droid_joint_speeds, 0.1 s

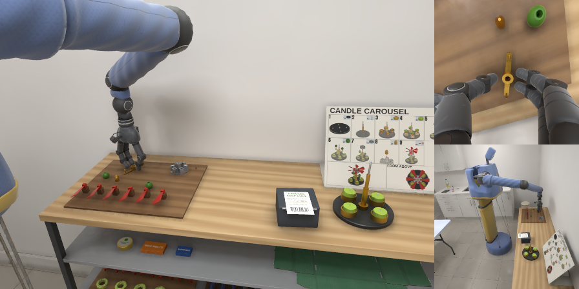R joints 84 -1 -115 72 -64 1 85, 776 164 34, 0 0 -100, 17 99 0, 35, tips 0 -30 176, 15 28 178, -15 28 178. Torso joints 901. Base. Camera -92 -703 638, 80 43 -41, 45 -89 -5

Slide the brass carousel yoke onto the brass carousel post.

[-0.01, -0.01, 0.00, -0.02, 0.00, 0.00, -0.01, 0.75, 0.000, 0.000, 0.000, 0.000, 0.000, 0.000, 0.000, 0.000, 0.000, -0.001, 0.000, 0.000, 0.00]
